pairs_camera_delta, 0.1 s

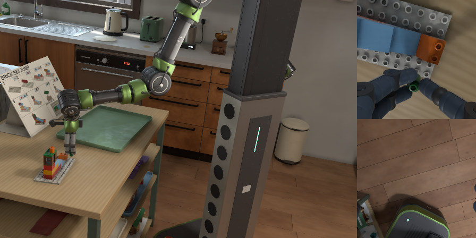R 522 -101 2304, -9 89 44, 92 24 -32, 126, tips 0 -75 146, 12 74 147, -12 74 147. L -431 125 1571, -10 94 32, -11 -33 94, 4, tips 0 11 144, 12 -8 146, -12 -11 146. Base. Camera 814, 12 -92 -38

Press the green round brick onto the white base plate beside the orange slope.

R: position x=+0 y=+0 z=+0 rotation rx=+0.0 ry=+0.0 rz=+0.0 | L: position x=-2 y=+14 z=+5 rotation rx=-0.5 ry=+0.0 rz=+0.0 grip=-4 thumb thumb_x=+0 thumb_y=-8 thumb_z=-4 index index_x=+0 index_y=+6 index_z=-3 middle middle_x=+0 middle_y=+9 middle_z=-4 | base forward=+0 left=+0 turn_left=+0.0
